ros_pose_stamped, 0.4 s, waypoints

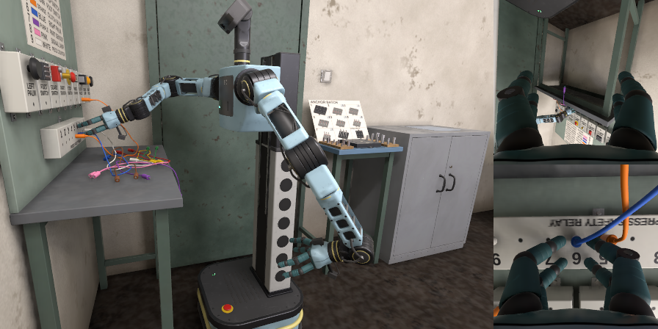R 635 -179 960, 94 -1 -35, 1 100 1, 26, tips 19 -21 131, 19 21 131, -19 20 131, -19 -21 131. L 3 365 605, 64 -67 -39, 68 72 -12, 112, tips 19 66 131, 19 -66 131, -19 -66 131, -19 66 131. Base. Camera 420 1070 1101, -34 -91 -24, -94 34 2
right_pose: {position: {x: 0.6345, y: -0.1791, z: 0.9597}, orientation: {x: 0.006, y: 0.821, z: -0.001, w: 0.571}}
right_gripper: {position: 0.0258}
right_thumb: {thumb_x: 0.0188, thumb_y: -0.0206, thumb_z: 0.1306}
right_index: {index_x: 0.0186, index_y: 0.0214, index_z: 0.1312}
right_middle: {middle_x: -0.0186, middle_y: 0.0205, middle_z: 0.1307}
right_ring: {ring_x: -0.0186, ring_y: -0.0208, ring_z: 0.1311}
left_pose: {position: {x: 0.0027, y: 0.3653, z: 0.6046}, orientation: {x: 0.275, y: 0.787, z: -0.251, w: 0.492}}
left_gripper: {position: 0.1117}
left_thumb: {thumb_x: 0.0186, thumb_y: 0.0660, thumb_z: 0.1311}
left_index: {index_x: 0.0186, index_y: -0.0661, index_z: 0.1310}
left_middle: {middle_x: -0.0186, middle_y: -0.0661, middle_z: 0.1310}
left_ring: {ring_x: -0.0186, ring_y: 0.0661, ring_z: 0.1311}
base: {forward: 0.0000, left: 0.0000, turn_left: 0.000}

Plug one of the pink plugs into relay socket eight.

right_pose: {position: {x: 0.5558, y: -0.1793, z: 1.0066}, orientation: {x: 0.007, y: 0.919, z: -0.002, w: 0.395}}
right_gripper: {position: 0.0260}
right_thumb: {thumb_x: 0.0188, thumb_y: -0.0206, thumb_z: 0.1305}
right_index: {index_x: 0.0186, index_y: 0.0217, index_z: 0.1311}
right_middle: {middle_x: -0.0186, middle_y: 0.0209, middle_z: 0.1308}
right_ring: {ring_x: -0.0186, ring_y: -0.0212, ring_z: 0.1312}
left_pose: {position: {x: 0.0023, y: 0.3653, z: 0.6047}, orientation: {x: 0.275, y: 0.787, z: -0.251, w: 0.493}}
left_thumb: {thumb_x: 0.0186, thumb_y: 0.0661, thumb_z: 0.1310}
left_ring: {ring_x: -0.0186, ring_y: 0.0661, ring_z: 0.1310}
base: {forward: 0.0001, left: 0.0000, turn_left: 0.000}
